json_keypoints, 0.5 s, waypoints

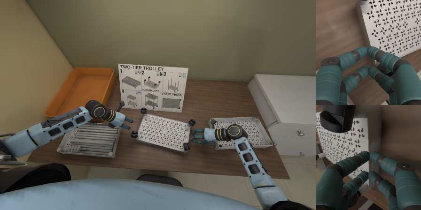R 392 -158 60, 9 69 -72, -9 -71 -69, 0, tips 19 -4 131, 19 8 131, -19 6 132, -19 -6 132. L 397 209 110, 16 -44 -88, -38 -85 36, 0, tips 19 5 131, 19 -8 131, -19 -6 131, -19 6 131. Base. Head 8 56. Camera 123 10 749, 55 8 -83, 14 -99 0
{"right": {"points": [381.6, -240.4, 146.0, 392.7, -150.6, 66.6, 390.9, -164.9, 52.7], "thumb": [18.8, -4.4, 130.8], "index": [18.6, 8.0, 131.2], "middle": [-18.6, 6.2, 131.6], "ring": [-18.6, -6.0, 131.6]}, "left": {"points": [377.2, 262.7, 215.2, 393.0, 200.7, 113.1, 400.6, 217.8, 105.9], "thumb": [18.7, 4.7, 130.6], "index": [18.6, -7.9, 130.8], "middle": [-18.6, -6.4, 130.6], "ring": [-18.6, 6.4, 130.8]}, "base": [0.0, 0.0, 0.000], "head": [0.140, 0.977]}

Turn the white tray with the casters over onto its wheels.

{"right": {"points": [381.6, -240.5, 145.8, 392.6, -150.6, 66.5, 390.8, -165.0, 52.5], "thumb": [18.8, -0.5, 129.2], "index": [18.6, 2.6, 128.8], "middle": [-18.6, 0.2, 128.6], "ring": [-18.6, 0.0, 128.6]}, "left": {"points": [433.5, 268.9, 191.3, 426.7, 183.5, 106.7, 429.6, 198.4, 93.7], "thumb": [18.7, 2.2, 129.4], "index": [18.6, -3.9, 128.8], "middle": [-18.6, -2.7, 129.1], "ring": [-18.6, 2.0, 129.4]}}
